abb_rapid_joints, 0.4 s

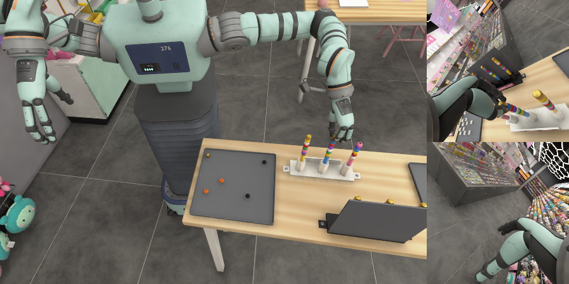R joints 138 56 -89 88 -112 99 -149, 527 -84 1251, 0 0 -100, 100 0 0, 81, tips 13 -10 103, 18 89 104, 3 90 105. L joints -29 81 46 117 94 -83 59, 384 521 989, -1 0 -100, -94 -33 1, 5, tips 14 -30 104, 20 -47 106, 4 -48 105. Torso joints 216. Base. Camera 866 249 1592, -62 -9 -78, -3 100 -9
T_ROB_R: MoveAbsJ [137.8,56.2,-88.9,88.2,-112.1,98.7,-148.9], vmax, fine, tool0;
T_ROB_R: g_MoveTo 80.6;
T_ROB_R: Set_thumb [12.6,-10.3,103.3];
T_ROB_R: Set_index [17.8,89.0,104.3];
T_ROB_R: Set_middle [3.4,89.6,105.3];
T_ROB_L: MoveAbsJ [-28.7,81.1,45.9,117.3,94.0,-82.7,59.0], vmax, fine, tool0;
T_ROB_L: g_MoveTo 5.3;
T_ROB_L: Set_thumb [14.0,-29.9,104.2];
T_ROB_L: Set_index [20.1,-47.5,106.0];
T_ROB_L: Set_middle [4.4,-48.1,105.0];
Set_torso [216.2];
Set_base [0.0,0.0,0.0];

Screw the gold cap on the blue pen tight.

T_ROB_R: MoveAbsJ [137.7,56.1,-89.0,88.1,-112.1,98.7,-148.9], vmax, fine, tool0;
T_ROB_L: MoveAbsJ [-16.7,79.2,39.9,98.7,129.0,-88.3,-6.2], vmax, fine, tool0;
T_ROB_L: g_MoveTo 0.0;
T_ROB_L: Set_thumb [13.8,-43.1,99.8];
T_ROB_L: Set_index [18.2,-38.9,103.0];
T_ROB_L: Set_middle [4.4,-41.7,102.2];
